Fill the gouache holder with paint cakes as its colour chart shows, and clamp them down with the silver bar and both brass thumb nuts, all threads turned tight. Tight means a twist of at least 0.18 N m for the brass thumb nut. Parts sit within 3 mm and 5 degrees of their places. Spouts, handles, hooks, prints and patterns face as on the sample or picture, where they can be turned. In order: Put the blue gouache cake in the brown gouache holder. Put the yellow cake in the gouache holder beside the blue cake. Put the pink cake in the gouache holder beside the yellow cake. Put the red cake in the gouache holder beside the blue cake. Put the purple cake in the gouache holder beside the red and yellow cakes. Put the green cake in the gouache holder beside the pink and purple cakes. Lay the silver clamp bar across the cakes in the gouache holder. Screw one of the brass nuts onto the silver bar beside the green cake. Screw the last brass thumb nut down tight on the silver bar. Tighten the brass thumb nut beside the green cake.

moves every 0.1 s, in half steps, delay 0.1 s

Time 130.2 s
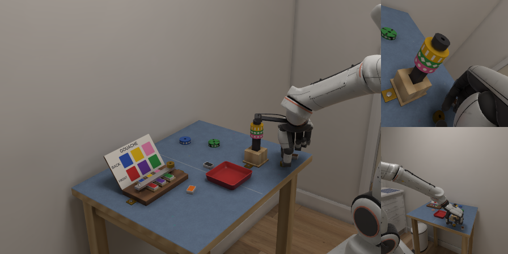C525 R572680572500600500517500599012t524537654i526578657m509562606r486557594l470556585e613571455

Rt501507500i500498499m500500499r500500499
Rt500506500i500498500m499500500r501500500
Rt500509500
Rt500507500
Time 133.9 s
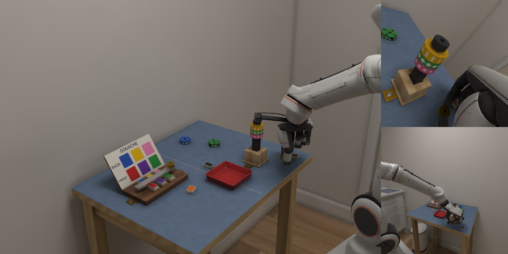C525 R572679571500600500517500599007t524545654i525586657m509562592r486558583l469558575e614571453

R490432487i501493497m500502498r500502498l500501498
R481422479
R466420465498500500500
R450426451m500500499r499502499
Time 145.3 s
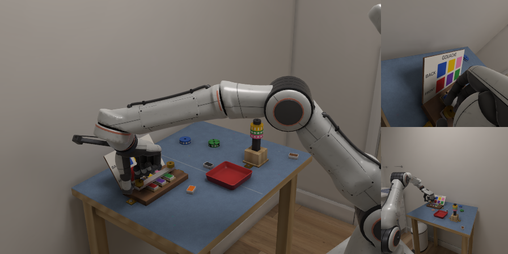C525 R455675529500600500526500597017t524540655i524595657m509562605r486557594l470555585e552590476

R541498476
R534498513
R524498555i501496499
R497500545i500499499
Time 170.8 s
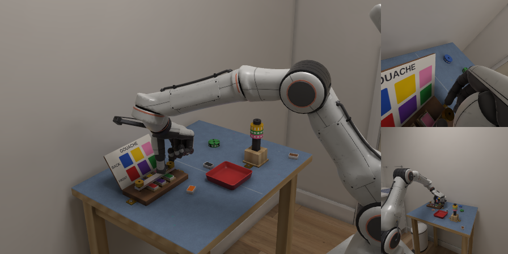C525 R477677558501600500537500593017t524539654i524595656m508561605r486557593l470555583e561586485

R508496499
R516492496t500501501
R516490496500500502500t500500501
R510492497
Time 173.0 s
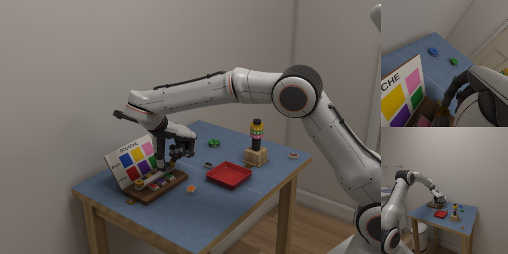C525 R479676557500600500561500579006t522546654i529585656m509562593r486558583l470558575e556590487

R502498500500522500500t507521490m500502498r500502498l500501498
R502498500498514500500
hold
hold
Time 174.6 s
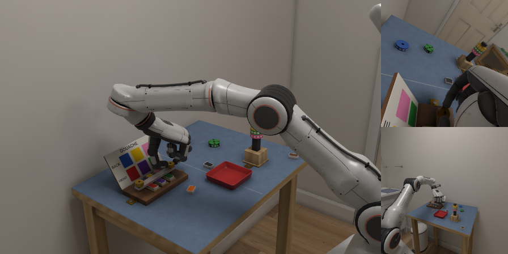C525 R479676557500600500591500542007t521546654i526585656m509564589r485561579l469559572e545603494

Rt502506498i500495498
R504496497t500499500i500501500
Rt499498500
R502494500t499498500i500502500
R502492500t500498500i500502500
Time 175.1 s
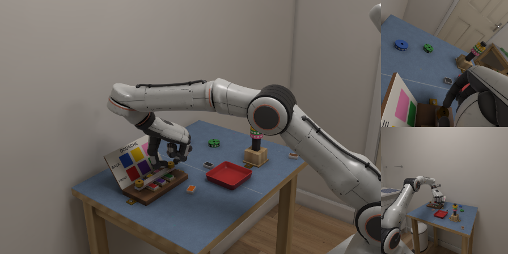C525 R479676557500600500591500541009t521544654i526587656m509564589r485561579l469559572e545603494

R502488500t500495500i499507500m500499503r500499502l500499502
R504482499t501489502i498512500m500499508r501496504
R507468495505492503500t498486508i496515506m500497510r500498509l501497507
R514456488511484506500t497486516i496516517m500499510r500499506l501499504
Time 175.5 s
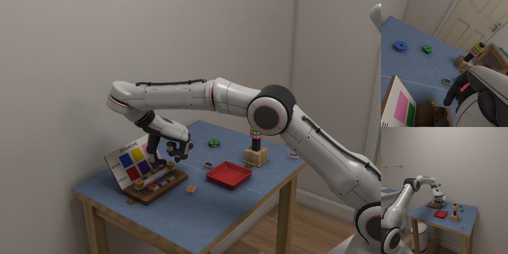C525 R479673557500600500591500541022t521536655i525597657m509562594r486558582l468558574e546601493

R523450478516478510500t501488518i498509517m500500508r500500504l501498507
R529450475518474511500r500500503l501499506
R530454471520472511500t502495506i500502504m499501503
R532458471520470513500t500496502r500500503
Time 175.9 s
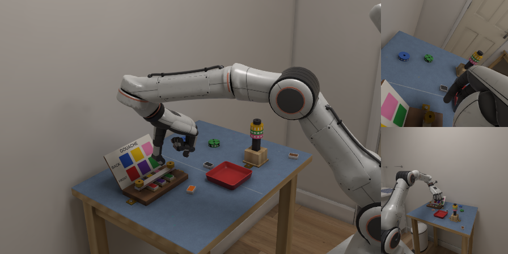C525 R483662553491599512582501557042t521522675i522609675m509562604r486557589l469556583e563584482

R534464469516470514500t500499500m500500501r500500503l501500501
R536464470517472516500t501502499r500500503
R534468473515472516500t501501499
R533470475515472516500
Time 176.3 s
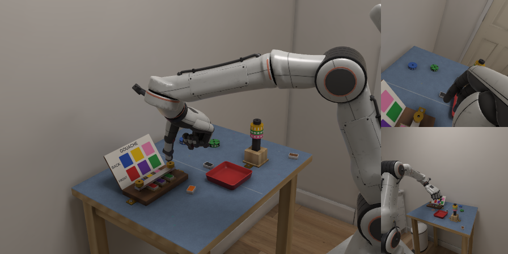C525 R489654546476595521567500574044t522521675i522612676m509562605r486557593l470555584e585573472

R531474477513474518500t500499500
R527478480511474517500
R517486489506484511500
hold
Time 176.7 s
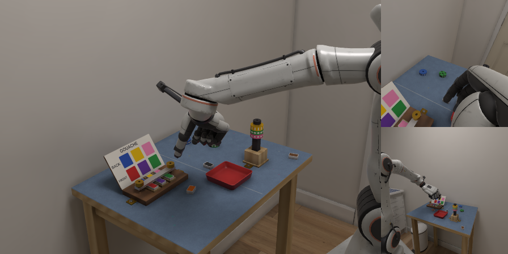C525 R493649542460589523551500586045t522520675i522612676m509562605r486557593l470555584e604570467

hold
hold
hold
hold
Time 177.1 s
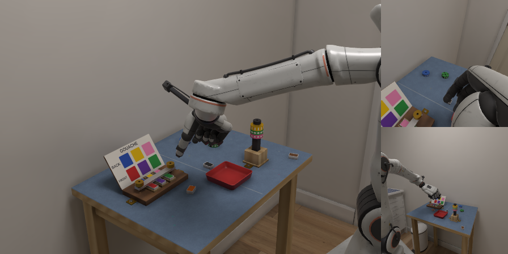C525 R493649542459588523550501586045t522520675i522612676m509562605r486557593l470555584e603570467

hold
hold
hold
hold
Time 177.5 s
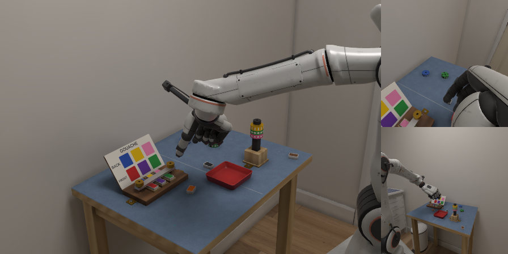C525 R493649542459588523551501586045t522520675i522612676m509562605r486557593l470555584e603570467

hold
hold
hold
hold
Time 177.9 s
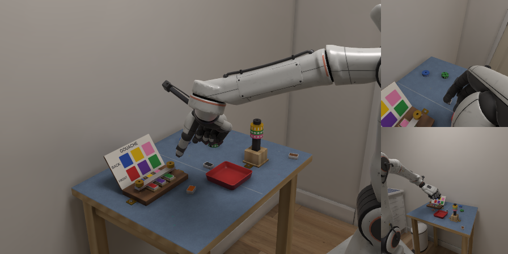C525 R493649542459588523551501586045t522520675i522612676m509562605r486557593l470555584e603570467

done
